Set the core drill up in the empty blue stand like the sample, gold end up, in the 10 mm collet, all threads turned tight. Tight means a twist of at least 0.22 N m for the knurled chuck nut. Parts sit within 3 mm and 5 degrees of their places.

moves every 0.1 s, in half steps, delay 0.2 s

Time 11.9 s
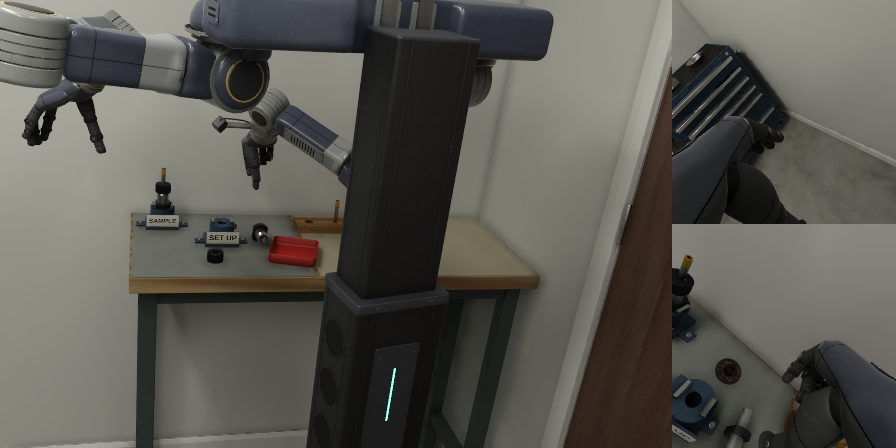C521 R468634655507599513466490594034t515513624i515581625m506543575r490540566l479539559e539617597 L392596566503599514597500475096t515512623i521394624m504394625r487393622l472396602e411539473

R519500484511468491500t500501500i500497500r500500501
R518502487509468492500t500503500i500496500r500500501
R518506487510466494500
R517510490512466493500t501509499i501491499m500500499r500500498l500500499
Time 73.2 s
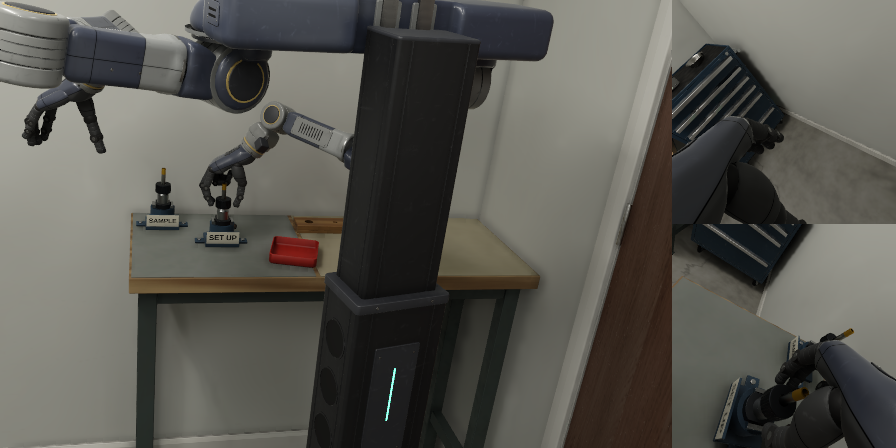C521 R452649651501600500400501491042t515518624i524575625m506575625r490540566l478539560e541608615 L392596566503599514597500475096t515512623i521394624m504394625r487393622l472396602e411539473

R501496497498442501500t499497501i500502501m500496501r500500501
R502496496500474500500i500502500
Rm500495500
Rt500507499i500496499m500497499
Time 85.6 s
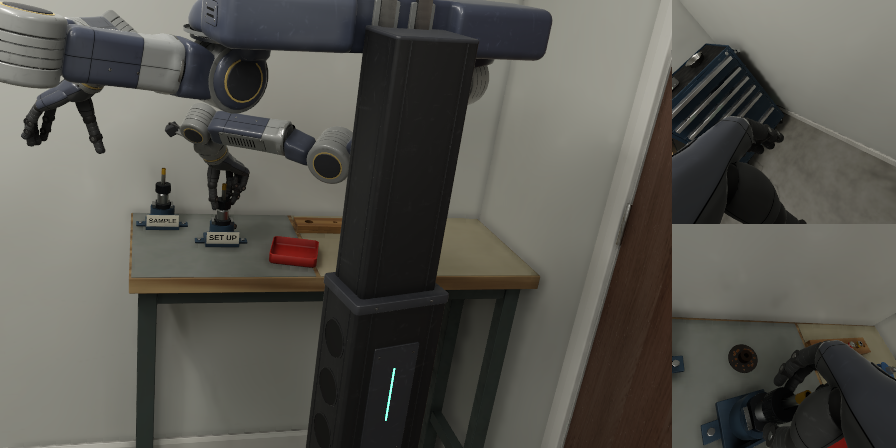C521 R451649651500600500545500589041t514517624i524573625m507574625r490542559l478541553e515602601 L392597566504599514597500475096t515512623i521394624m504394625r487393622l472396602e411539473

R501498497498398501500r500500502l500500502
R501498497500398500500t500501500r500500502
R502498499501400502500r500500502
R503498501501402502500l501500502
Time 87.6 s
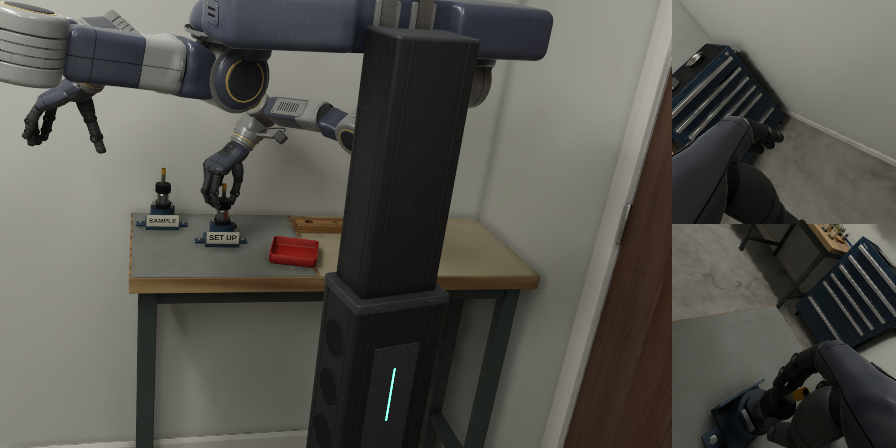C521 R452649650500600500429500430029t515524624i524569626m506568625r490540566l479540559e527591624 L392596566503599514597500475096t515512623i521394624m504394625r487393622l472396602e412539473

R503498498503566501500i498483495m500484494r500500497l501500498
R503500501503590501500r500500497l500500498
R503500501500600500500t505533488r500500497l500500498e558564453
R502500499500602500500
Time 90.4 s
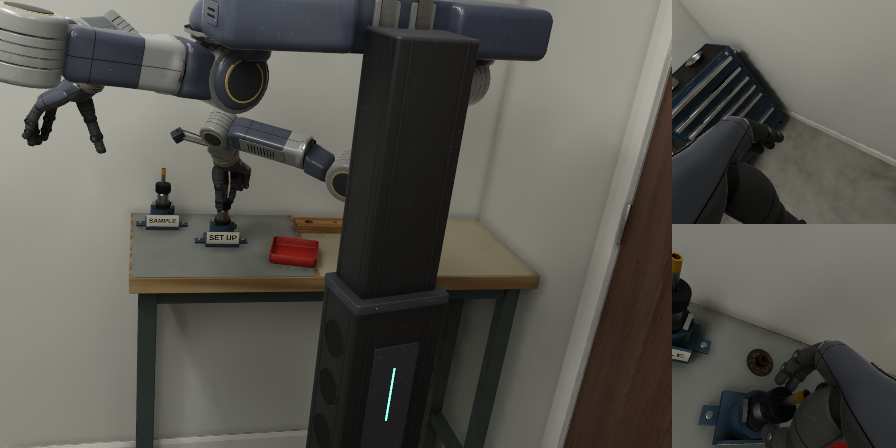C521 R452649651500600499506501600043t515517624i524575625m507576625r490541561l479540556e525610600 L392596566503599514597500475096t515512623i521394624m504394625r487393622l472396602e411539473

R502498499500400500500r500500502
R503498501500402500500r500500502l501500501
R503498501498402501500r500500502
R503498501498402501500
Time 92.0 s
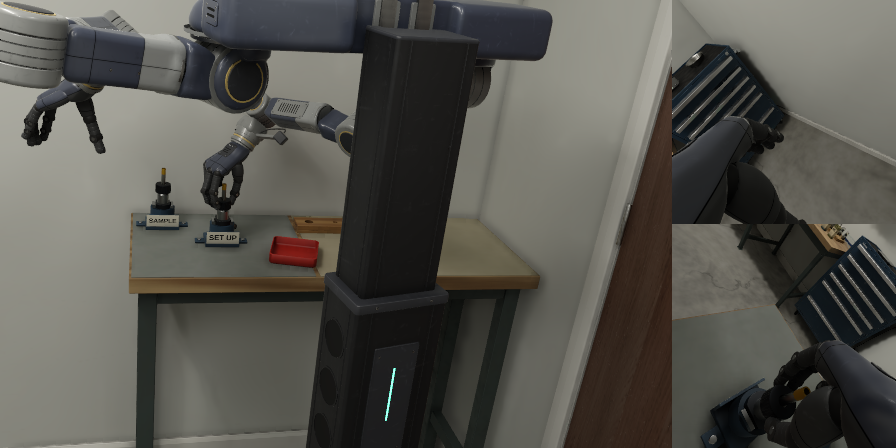C521 R452649651500600500428500430029t515525624i524570625m506569625r490540565l479539559e527592623 L392596566503599514597500475096t515512623i521394624m504394625r487393622l472396602e412539473

R503498498500536500500r500500497
R503498498502562499500r500500497l500500498
R503500498502588499500r500500497l500500498
R503500498500602500500t504526491i497486496m500487495l500500498
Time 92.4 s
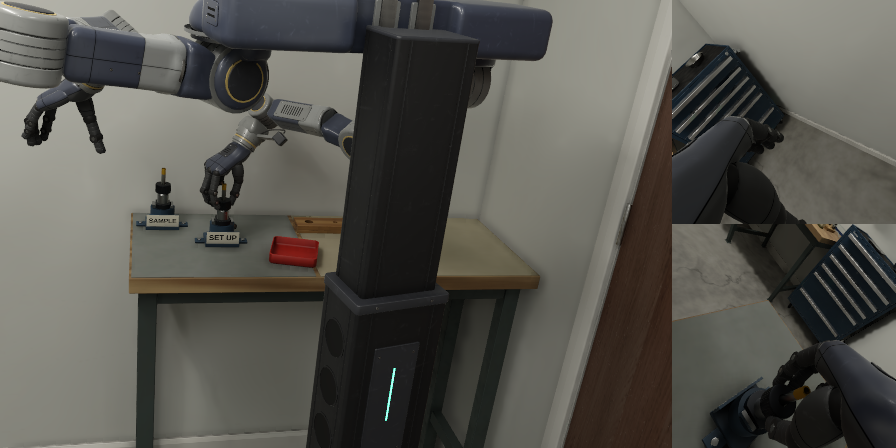C521 R452649651500600500420500440028t514525624i525569625m506568625r490540561l480539555e530596622 L392597566504599514597500475096t515512623i521394624m504394625r487393622l472396602e412539473

R503500498500602500500t504529490i497485496m500486495r500501498l500501498
R502500499500598500500t505532488i497483495m500484494
R502498499501598502500r499501499
R502498499501598502500r499501499l500501499e476526437
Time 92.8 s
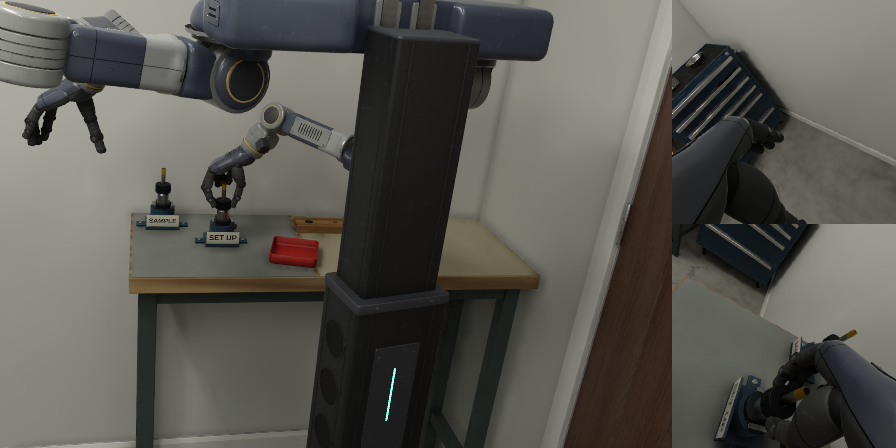C521 R452649650501600500400501507028t514526624i524569625m506568625r491540558l479540553e542611611 L392596566503599514597500475096t515512623i521394624m504394625r487393622l472396602e412539473

R500498500500600500500e452516435
R502500499501600497500
R502500499501598497500m499485494r500501499l500501499
R500500500502594499500
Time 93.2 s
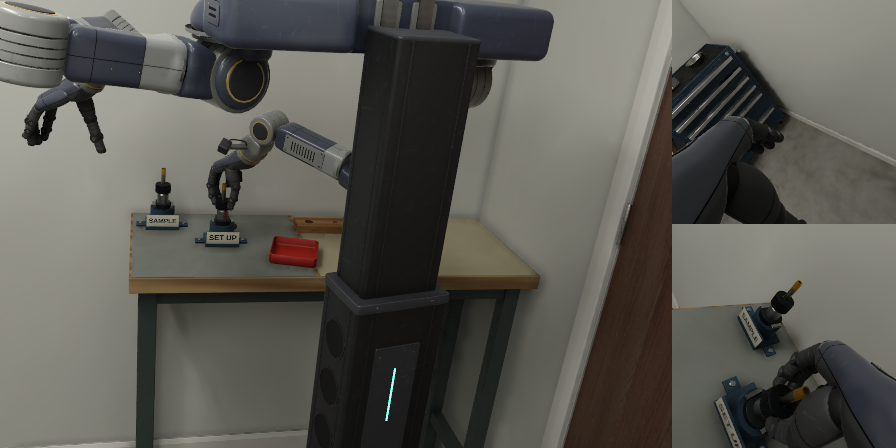C521 R452649650499600499432500574027t514525624i524568625m506567625r490541557l478541551e539617598 L392596566503599514597500475096t515512623i521394624m504394625r487393622l472396602e411539473

R500498500502586499500
R503498501501576497500
R503498501501570497500t510532488r500501500
R503498501500570500500
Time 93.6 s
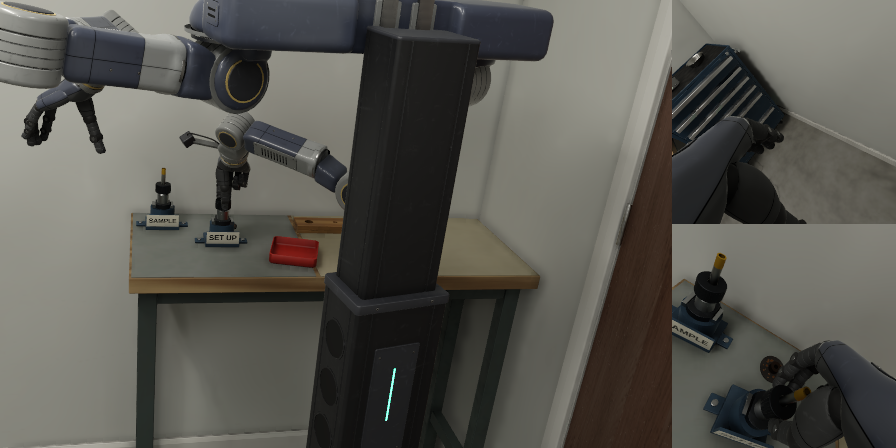C521 R452649650499600500496500600027t510526624i525568625m505567625r490542556l478542551e527613596 L392596566503599514597500475096t515512623i521394624m504394625r487393622l472396602e411539473

R503498501500570500500t514532488
R503498501499568498500t517533488
R502498499499546498500t518532488i496484495m500488495
Rt520532487i496484494
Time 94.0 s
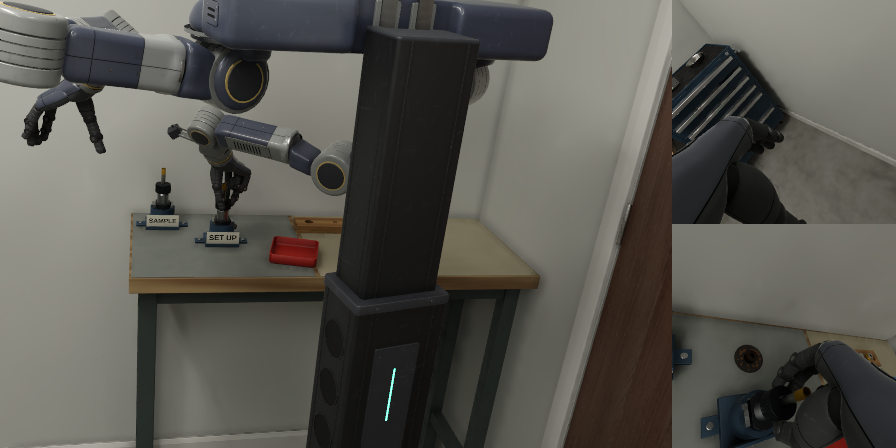C521 R452649650499600501547500588024t506527623i525567625m505565624r490543556l478542551e513603597 L392596566503599514597500475096t515512623i521394624m504394625r487393622l472396602e411539473

hold
R497498502500502500500
Rt519531487i498482494m500491496
hold
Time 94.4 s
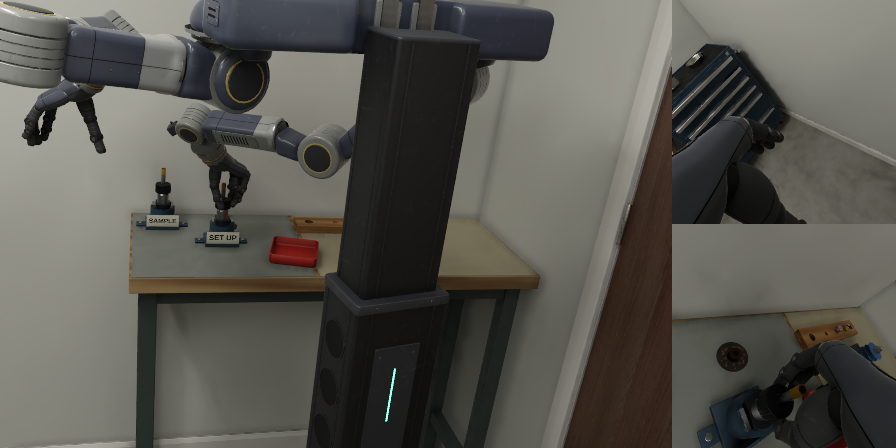C521 R453649650500600500563500577022t507528623i523568625m505563624r490543556l478542551e508597597 L392596566503599514597500475096t515512623i521394624m504394625r487393622l472396602e411539473

R501500502t520531487i498481494
hold
hold
R498500504
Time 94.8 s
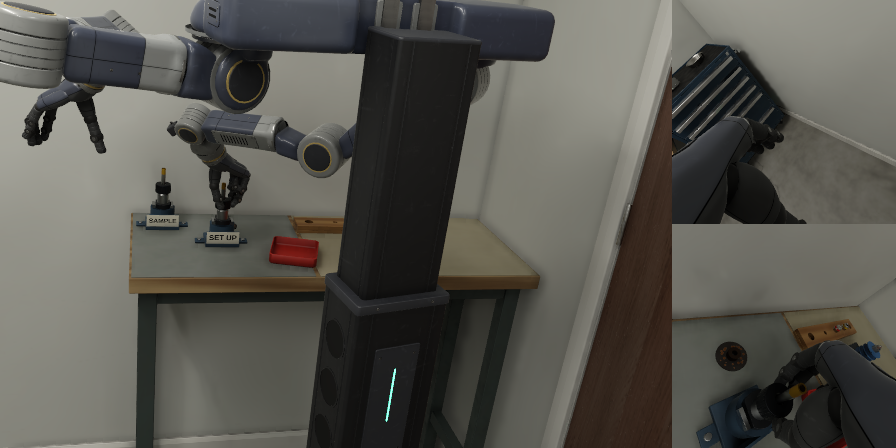C521 R453649650500600500564499577022t509528623i523568625m506562623r490543556l478542551e508597597 L392596566503599514597500475096t515512623i521394624m504394625r487393622l472396602e411539473

Rt516530489m500494498
Rt510515496i499491498m500497499
Rt500499500i500501500m500501500
Rt500498500i500502500m500502500
Rt501498500i500503500m500503500
Rt502498500i500504500m500503500
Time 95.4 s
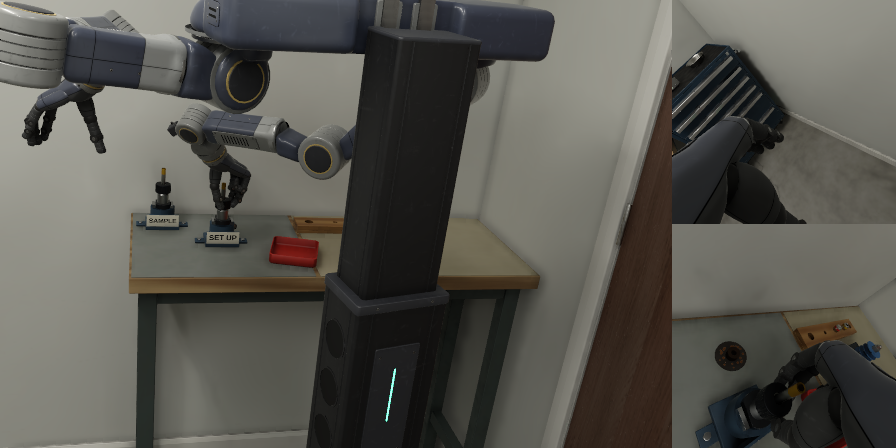C521 R453649650500600501564499577023t508527623i523569625m505562623r490543556l478542551e508597597 L392596566503599514597500475096t515512623i521394624m504394625r487393622l472396602e411539473

Rt504493500i500507500m500509501r500499502l500499502
Rt507493501i500504500m501511501r500497504l500499503
Rt508494501r500498506l501498506
Rt504499501m501503501r500499504l501499503
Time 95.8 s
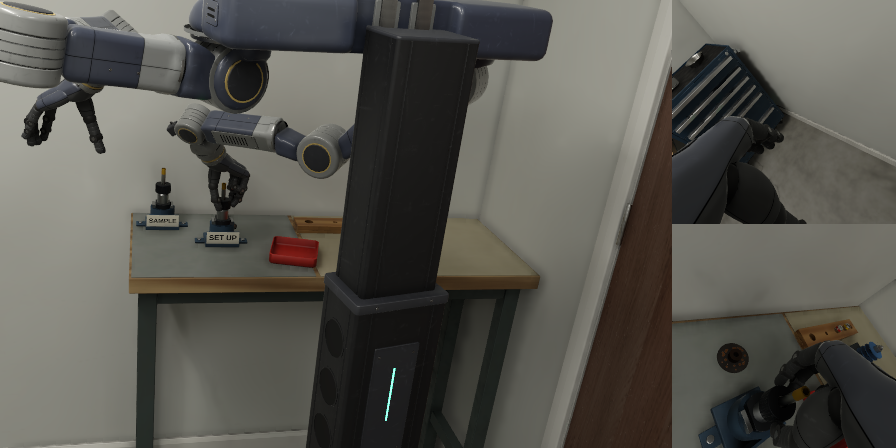C521 R452650651500600501564499577034t508521623i523574625m505568624r490543556l478542551e507597597 L392597566504599514597500475096t515512623i521394624m504394625r487393622l472396602e411539473

Rl500500502
Rt500502500r500500502l500500502
hold
Rr500500502
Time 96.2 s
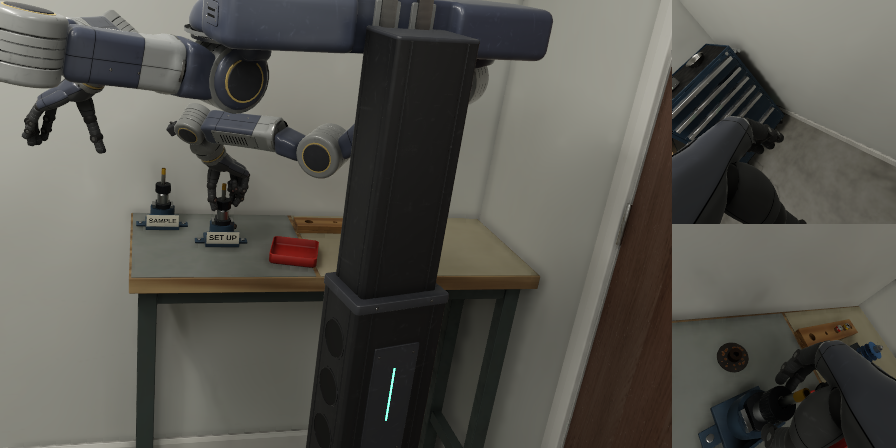C521 R452650650500600500564500577043t515518624i523576625m507575625r490540563l478540557e507597597 L392596566503599514597500475096t515512623i521394624m504394625r487393622l472396602e411539473

Rr500500502l500500502
Rr500500502
R502498499500490500500r500500502
R498498501500474500500l501499501
R498496504500458500500
R499498503498446501500m500499500
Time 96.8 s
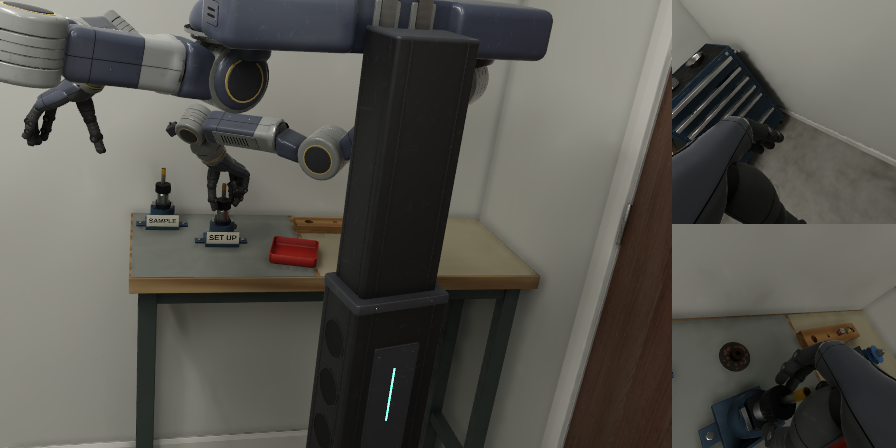C521 R452650650501600500559500581043t515518624i523576625m507575625r490540566l478540559e508598597 L392597566503599514597500475096t515512623i521394624m504394625r487393622l472396602e411539473

R503500501498444501500t500505500i500495500m500495500
R503498501501450502500
R500498500501466502500i500495500m500495500
Rt500499500i500495500m500495500
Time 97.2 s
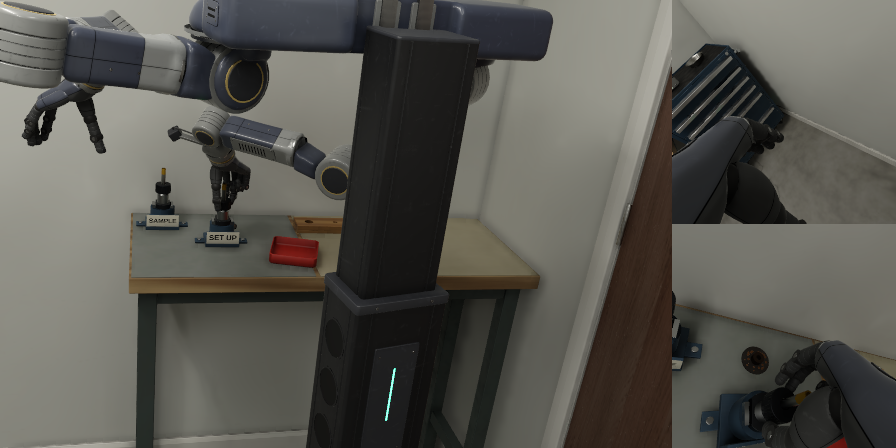C521 R452649651500600500524500597038t515520624i523573625m507572625r490540566l479539560e517607596 L392596566503599514597500475096t515512623i521394624m504394625r487393622l472396602e411539473

Ri500495500m500495500
Ri500495500m500498500
R503498498500500500500i500495500m500501500
R503498498i500495500
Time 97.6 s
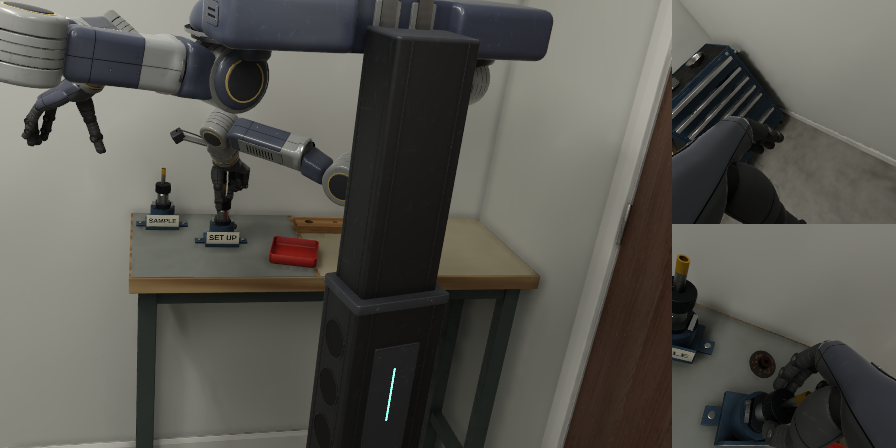C521 R451649651500600500513500599033t515520624i523567625m507568626r490540566l479539560e521609596 L392597566503599514597500475096t515512623i521394624m504394625r487393622l472396602e411539473

Rt500508499i500497499m500495499
Rt501520496i499492497m499489497r500500497l500500498
Rt502530491i498487495m499485494
Rt502524493i498489496m499489495r500500497l501500497
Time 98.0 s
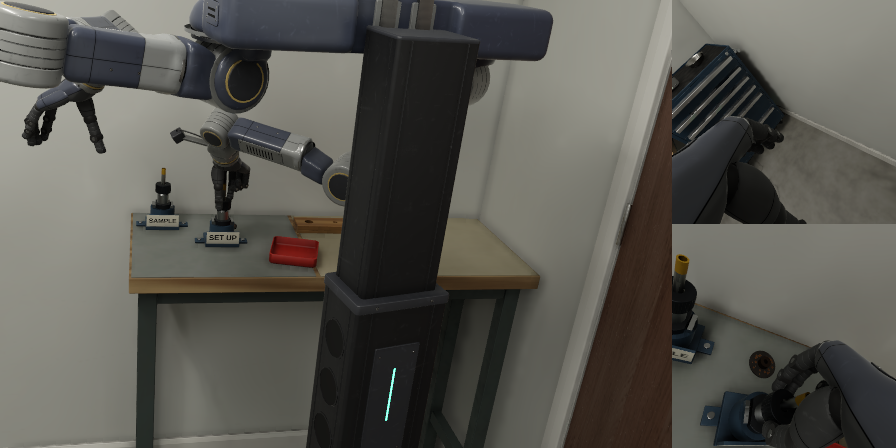C521 R451649651500600500513500599030t515520624i524565625m507567625r490540566l479539560e521609596 L392597566503599514597500475096t515512623i521394624m504394625r487393622l472396602e411539473

Rt502524493i498488496m500488495r500500497l501501497
Rr500500497
R503498501500512500500r500500497l500500498
R502498499500532500500r500500497l500500498
R502498499500546500500
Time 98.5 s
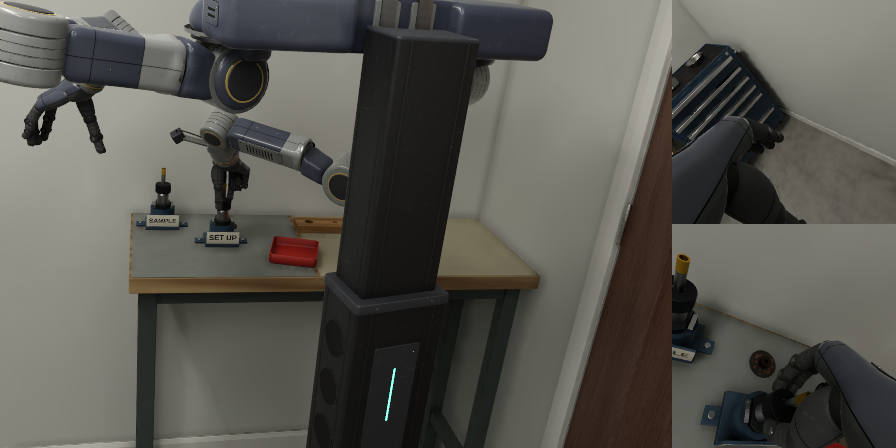C521 R451649651500600500513500599028t515522624i524564625m506566625r490540561l479540556e521609596 L392597566503599514597500475096t515512623i521394624m504394625r487393622l472396602e411539473

R503498498500550500500t505527492i498487496m499486495r500501497l500501498
R503498498500548500500t508531490i498486495m499483493l500501498
R505498497500548500500t511534489i497485495m498481492
R507498496500536500500t509533489r499501499l500501499
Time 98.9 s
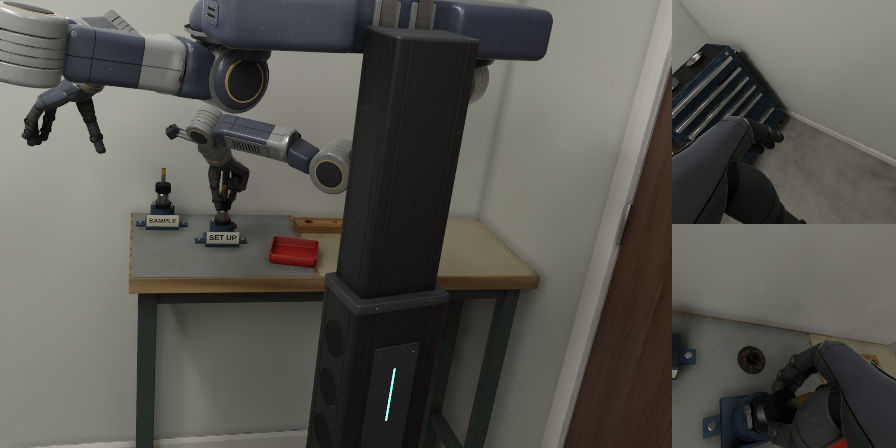C521 R451649651500600500542500591027t509523624i524563625m507567625r490540559l479540553e513603597 L392597566503599514597500475096t515512623i521394624m504394625r487393622l472396602e411539473

R507498496500516500500t510533489i497488496l500501499
Rt512533488m499480491r500501499
Rt505530489m500479491r500502499
Rt499525490
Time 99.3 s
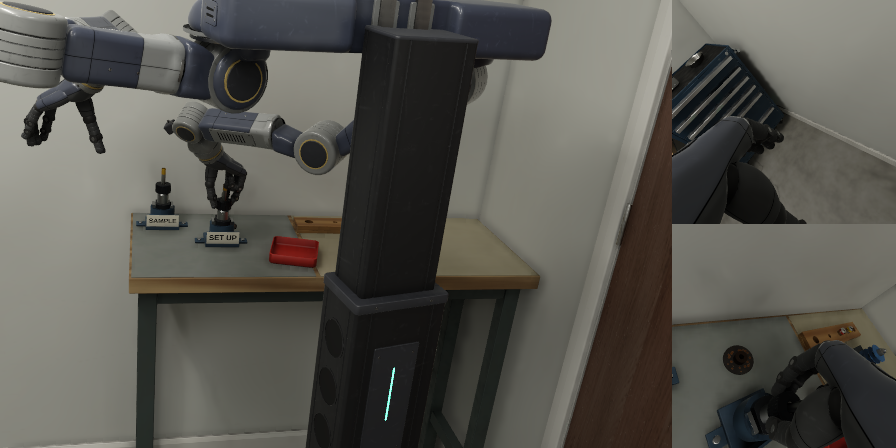C521 R450649652500600501563500578023t516525624i523559624m506568626r490541557l478541551e506595598 L392597566504599514597500475096t515512623i521394624m504394625r487393622l472396602e411539473

Rt494522491i499487496m499480493
R504496495500500500500
R504496495t493512495i499490496m498483493
Rt493513495i497489496m498482493
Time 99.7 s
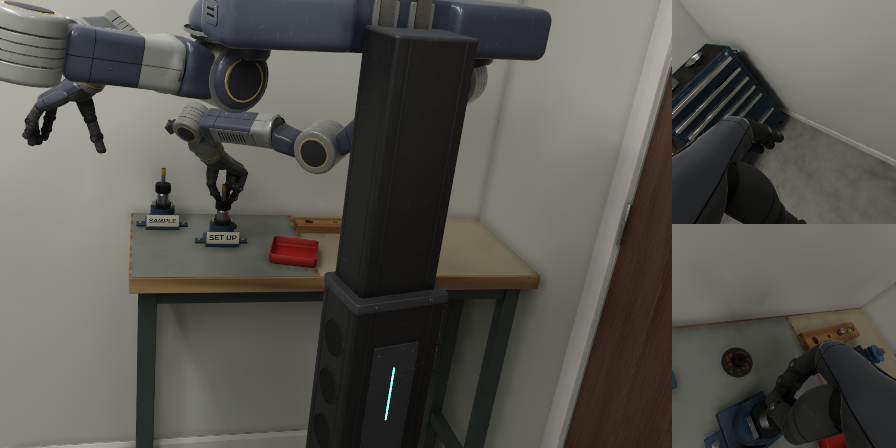C521 R451649653500600501564500577000t527546617i522553623m507562624r490543556l478542551e506595598 L392597567503599514597500475096t515512623i521394624m504394625r487393622l472396602e412539473

Ri497488495m498482492
Rt493514494i497486495m499482492
Ri498484494m500481491
Rt494514493i498483493
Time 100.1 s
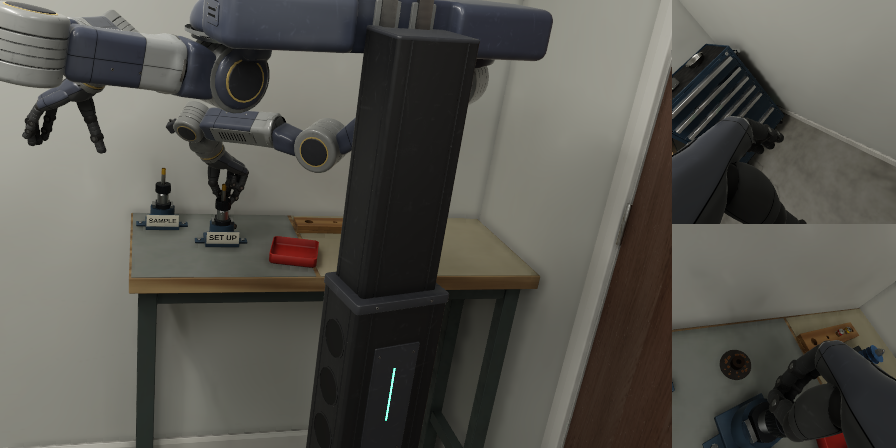C521 R451649653500600502564499577000t525549618i522555624m505558625r490543556l478542551e506594598 L392596566503599514597500475096t515512623i521394624m504394625r487393622l472396602e412539473

Ri497483493m496482491
Rt496514492m495482491
Rt495506496i498490496m496487493r500499501l500500501
Rt492486502i504504500m499504498r500498504l500499503
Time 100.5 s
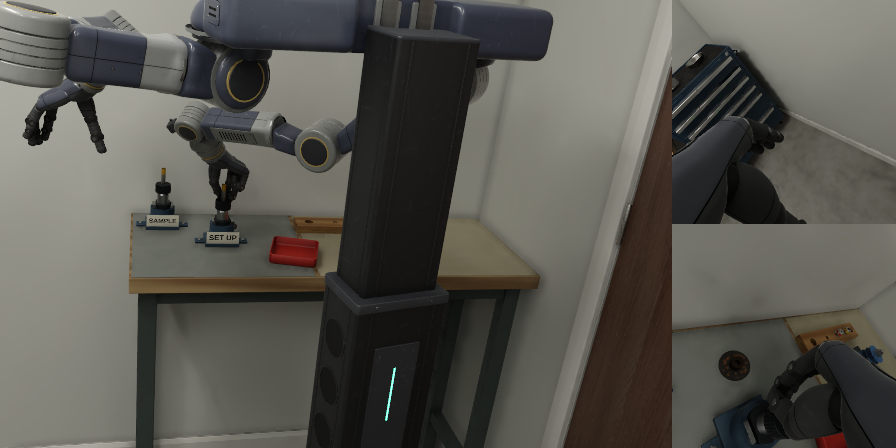C521 R452649654500600502564499577000t526549618i522555625m510556625r490543556l478542551e506594598 L392596566503599514597500475096t515512623i521394624m504394625r487393622l472396602e412539473

Rt492470505i504519502m500517500r500499506l500499505
Rt491467506m499518500r500498508l501498507
Rt490464507i502517501m500516501
Rt487463506i502508499m500506500l501499503
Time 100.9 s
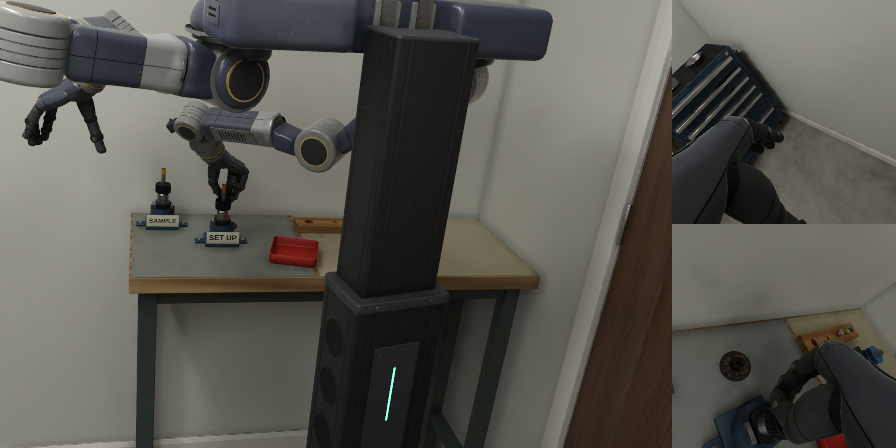C521 R451648654500600502564499577000t524548616i521561626m506561624r490541560l478541554e506594598 L392597566503599514597500475096t515512623i521394624m504394625r487393622l472396602e412539473

Rt485459506i502503499r500500502
Rt483457505
Rt485473500
Rt501505501
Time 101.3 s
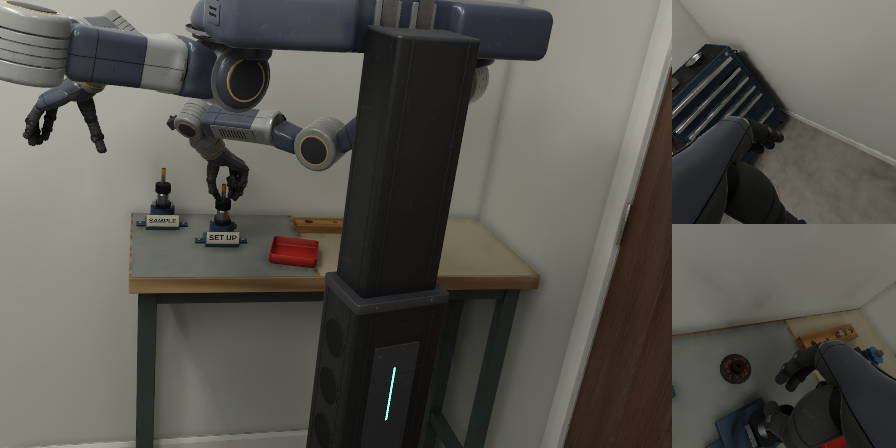C521 R451648653499600501565500576038t520523622i523577626m506576625r490540566l479539559e505594598 L392596566503599514597500475096t515512623i521394624m504394625r487393622l472396602e412539473

Rt506516501
Rt507517501i500499499
Rt504510500
hold
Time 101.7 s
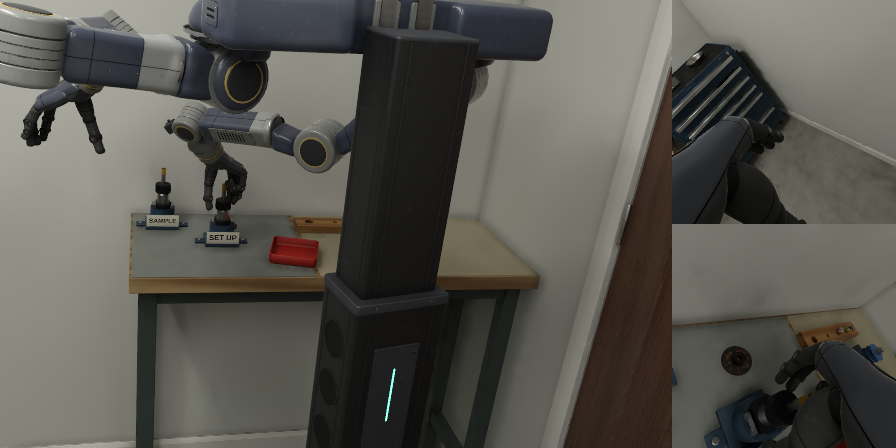C521 R451649652500600501564499577053t511509624i524576626m506576625r490540566l479539559e506594598 L392596566503599514597500475096t515512623i521394624m504394625r487393622l472396602e411539473

hold
hold
hold
hold
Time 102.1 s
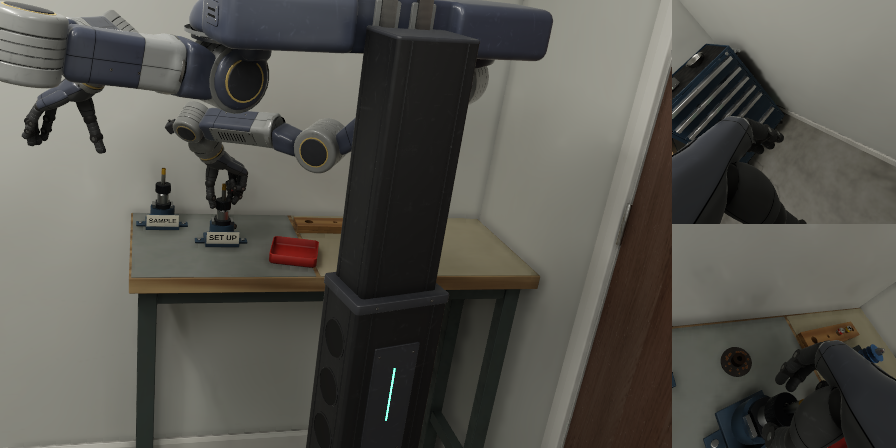C521 R451649652500600501564499577042t515518624i523575625m506576625r490540566l479539559e506594598 L392596566503599514597500475096t515512623i521394624m504394625r487393622l472396602e411539473

hold
R503500493498478501500
R506500490497452499500
R508500490500430500500
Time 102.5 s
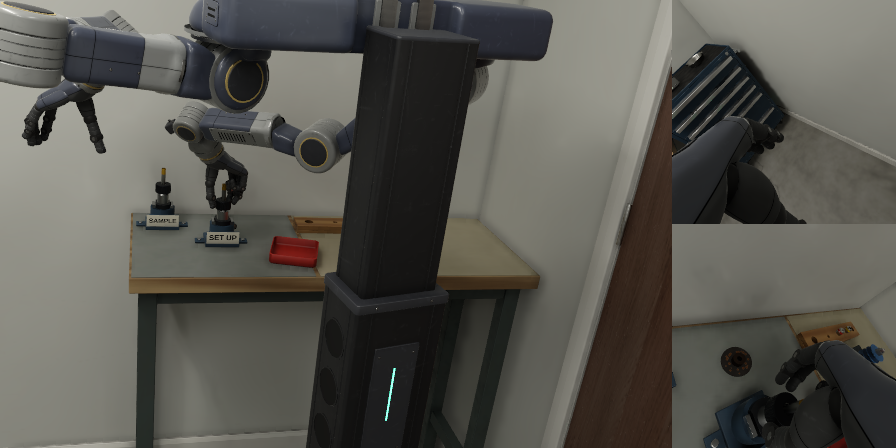C521 R451649652500600501562500579042t515518624i523575625m506576625r490540566l479539559e506594598 L392597566503599514597500475096t515512623i521394624m504394625r487393622l472396602e411539473

R506500494501418502500t500503500i500497500m500496500
R506500494500422500500t500504500i500496500m500495500
R503498498500436500500i500496500m500495500
R502498499500464500500t500504500i500496500m500495500
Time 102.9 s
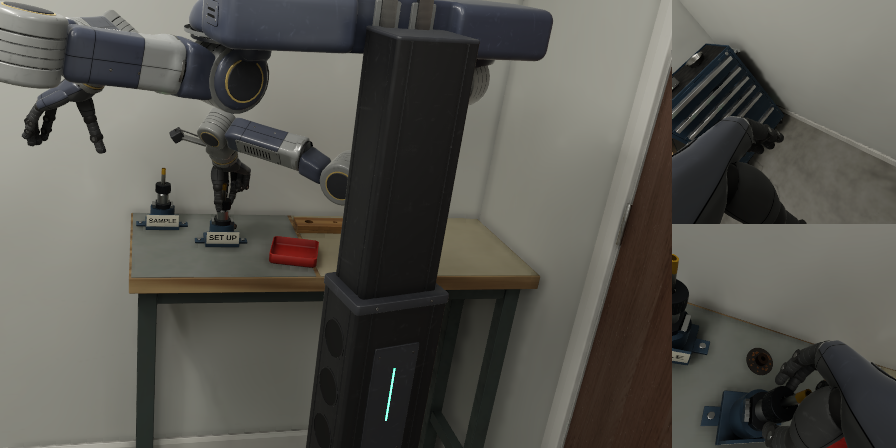C521 R452650650500600500512500599039t515520624i524574625m506574625r490540566l479539559e520609596 L392596566503599514597500475096t515512623i521394624m504394625r487393622l472396602e411539473

R502498499500488500500t500504500i500496500m500495500
Rt500504500i500496500m500495500
Rt500501500i500501500m500499500
Rt501513497i499495499m500494498r500500498l500500499
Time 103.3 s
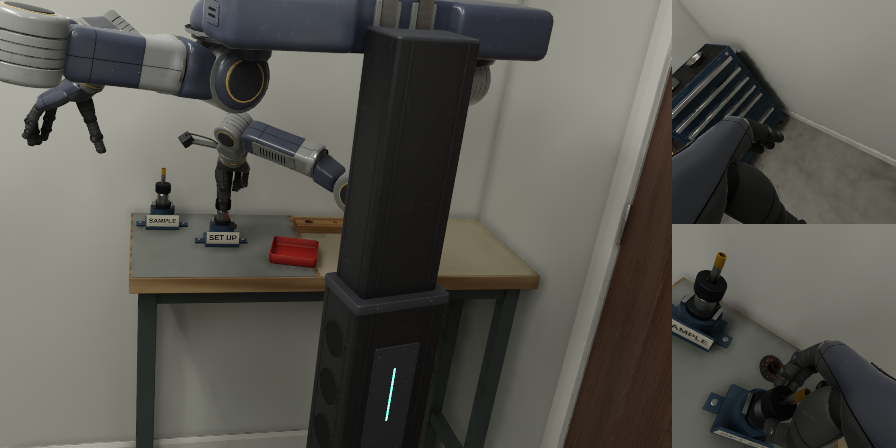C521 R452649650500600500489500599031t515523624i524569625m506569626r490540566l479539559e527613595 L392597566503599514597500475096t515512623i521394624m504394625r487393622l472396602e411539473

Rt503525492i499489497m500488495r500500497l500500497
Rt504533488i498484496m499484493
Ri498485495m499484493r500500497l501501497
Rt503532488i498483495m499482493r500500497
Rr500500497l501501498
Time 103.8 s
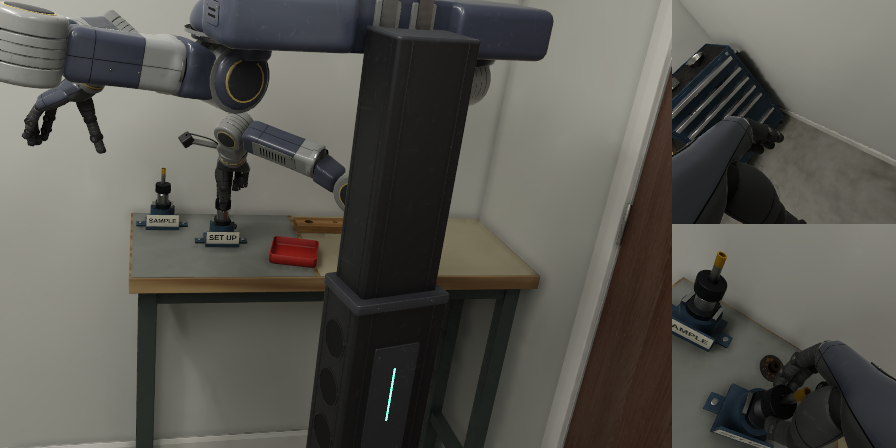C521 R452649650500600500489500599028t515525624i524569625m506568625r490540564l479539557e527613595 L392596566503599514597500475096t515512623i521394624m504394625r487393622l472396602e411539473

Rm500483493r500500497l500500498
R503498498501506502500
R502498499500530500500r500501497l500500498
R502498499500556500500
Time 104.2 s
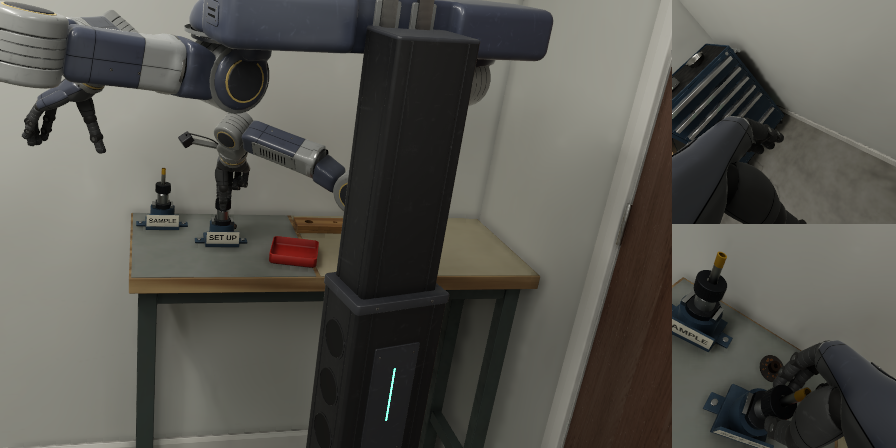C521 R452649650500600500489500599027t515525624i524568625m505567625r490540560l479540554e527613595 L392596566503599514597500475096t515512623i521394624m504394625r487393622l472396602e411539473

R502498499500568500500
R502498499500570500500r499501498l500501499
R502498499500568500500
R503498498500564500500
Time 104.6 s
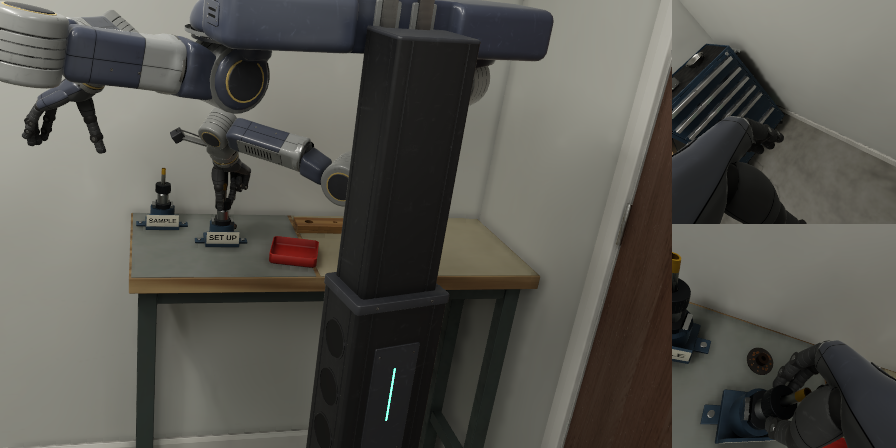C521 R452649650500600500525500597027t514525624i524568625m505567625r490541558l479540552e519608595 L392596566503599514597500475096t515512623i521394624m504394625r487393622l472396602e411539473

R503498498500540500500t507532488r500502499l500501499
hold
R505498497500502500500
Rt510532488
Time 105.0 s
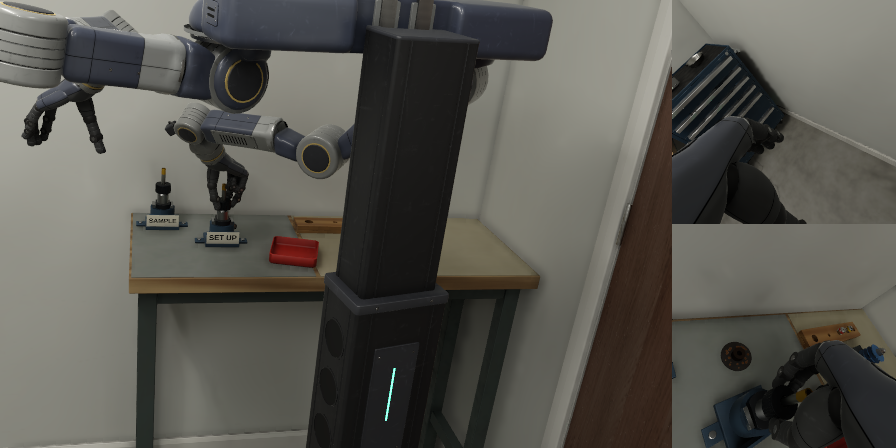C521 R451649650500600500563500578027t510526624i525567625m505568625r490542556l478541551e507596597 L392597566503599514597500475096t515512623i521394624m504394625r487393622l472396602e411539473

Rt508525493i497488497m500486495
Rt502509498i499496499m500495498
Rt499499500i500501500m500501500
Rt499498500i500502500m500502500
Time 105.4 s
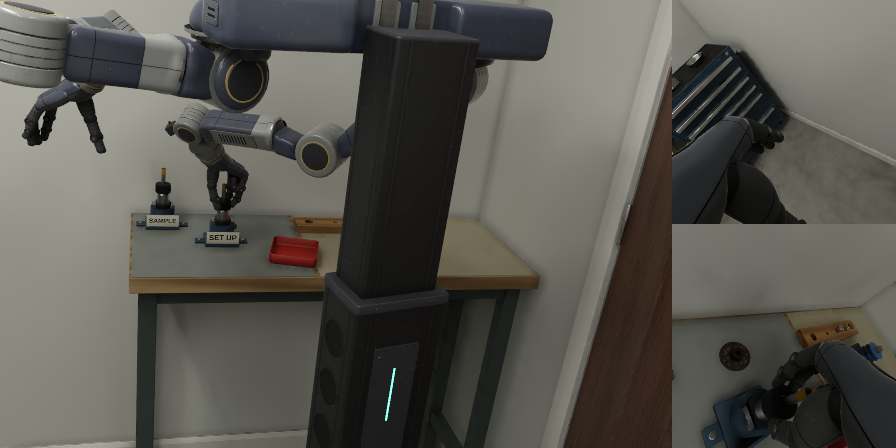C521 R452649650500600500563500577027t511526624i525568625m505568625r490543556l478542551e507596597 L392596566503599514597500475096t515512623i521394624m504394625r487393622l472396602e411539473

Rt500497500i500503500m500503500
Rt500496500i500504500m500504500
R503498501t502494500i499507500m500505500r500498504l500498504
Rt503496500i499504500m501503500r500499504l500499503
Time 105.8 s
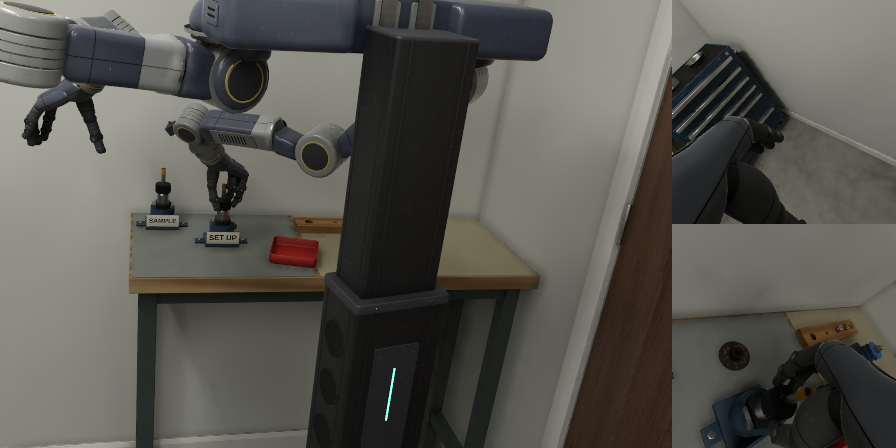C521 R452649650500600500564500577033t510523624i526571625m505571626r490543556l478542551e507596597 L392596566503599514597500475096t515512623i521394624m504394625r487393622l472396602e411539473

Rt504498500r500498507l501498506
Ri499499500r500499504l500500503
Rr500500503l500500503
Ri499500500r500500502l500500502
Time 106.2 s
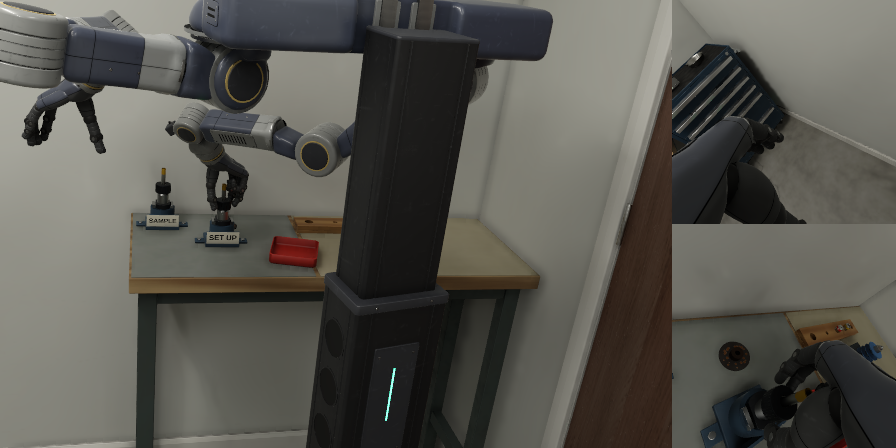C521 R452649650500600500564500577042t514518624i525576625m506575626r490541562l478540556e507596597 L392597566503599514597500475096t515512623i521394624m504394625r487393622l472396602e411539473

Rr500500502
Rr500500502
Rr500500502l501500501
R503498498500498500500
R504498500500484500500r500499501
R503500501500468500500l500499501
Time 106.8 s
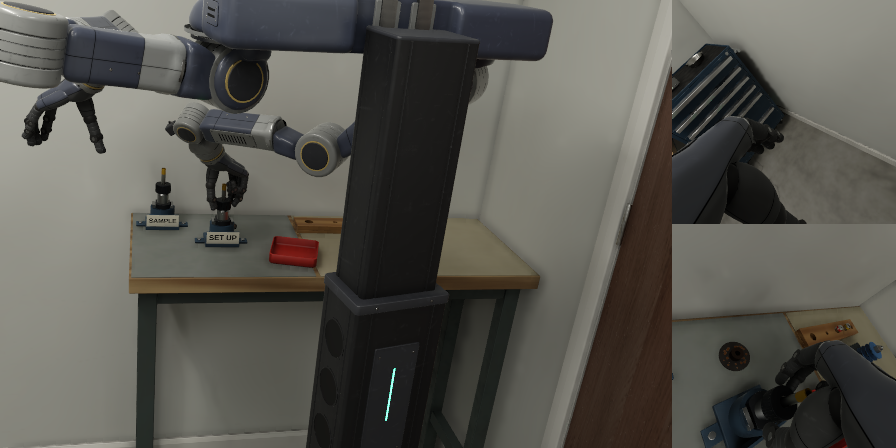C521 R452649650500600500564500577042t514518624i523575625m506575626r490541566l479540559e507596597 L392597566503599514597500475096t515512623i521394624m504394625r487393622l472396602e411539473

R503500501501452502500
R504498500501444502500t501503501i500496500m500495500
R505500501500446500500t501504501i500495500
R503500501500456500500t500504500m500494500
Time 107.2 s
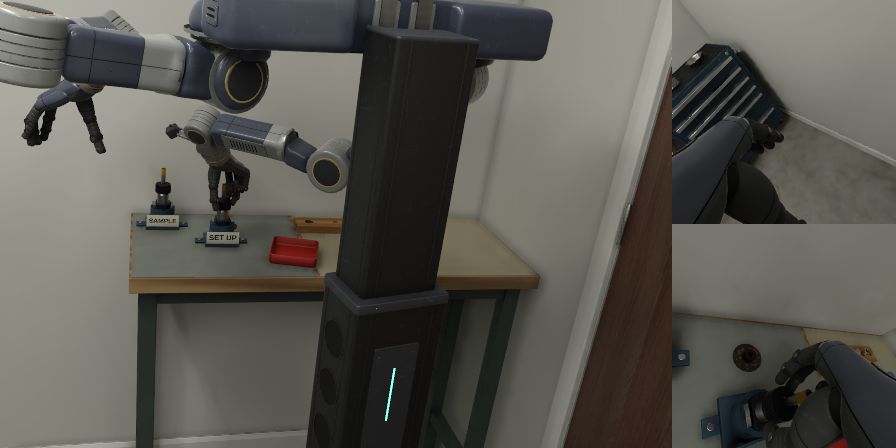C521 R452649650500600500539500592042t514518624i523575625m506575626r490540566l479539560e513603596 L392597566504599514597500475096t515512623i521394624m504394625r487393622l472396602e411539473

R502498499500476500500t500501500i500495500m500494500
R503498501500492500500i500495500m500494500
Ri500495500m500494500
Ri500495500m500500499
